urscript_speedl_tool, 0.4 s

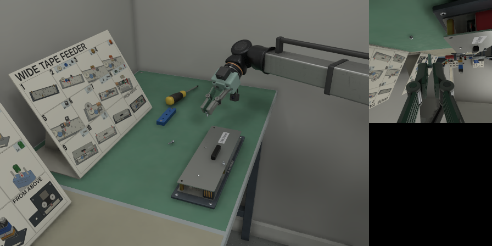R 70 473 912, -54 50 -68, 78 -2 -63, 8. Base. Camera 561, 0 50 87, 100 0 0

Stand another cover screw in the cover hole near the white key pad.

speedl(in_tool([0.015, 0.053, 0.011, -0.16, -0.60, -0.05]), a=5)
rq_move(255)
set_base([0.000, 0.000, 0.000])
